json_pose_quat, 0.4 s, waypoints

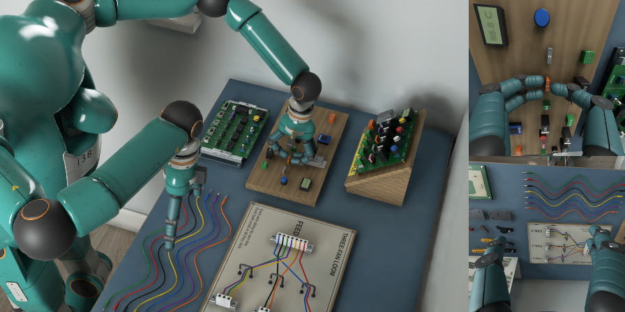R 401 -179 261, 0 0 -100, 0 100 0, 126, tips 0 -75 146, 12 74 147, -12 74 147. L 544 291 26, -7 1 -100, -99 9 7, 10, tips 0 14 129, 12 -13 130, -12 -13 131. Base. Camera 691 -1154 1357, -14 72 -68, 97 24 5
{"right": {"position": [0.401, -0.179, 0.261], "rotation": [0.000, 0.000, -1.000, -0.001], "gripper": 0.126, "thumb": [0.000, -0.075, 0.146], "index": [0.012, 0.074, 0.147], "middle": [-0.012, 0.074, 0.147]}, "left": {"position": [0.544, 0.291, 0.026], "rotation": [0.024, 0.673, -0.738, -0.026], "gripper": 0.010, "thumb": [0.000, 0.014, 0.129], "index": [0.012, -0.013, 0.130], "middle": [-0.012, -0.013, 0.131]}, "base": [0.000, 0.000, 0.000]}

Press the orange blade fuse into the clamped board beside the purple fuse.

{"left": {"gripper": 0.000, "thumb": [0.000, 0.008, 0.129], "index": [0.012, -0.006, 0.130], "middle": [-0.012, -0.006, 0.131]}}
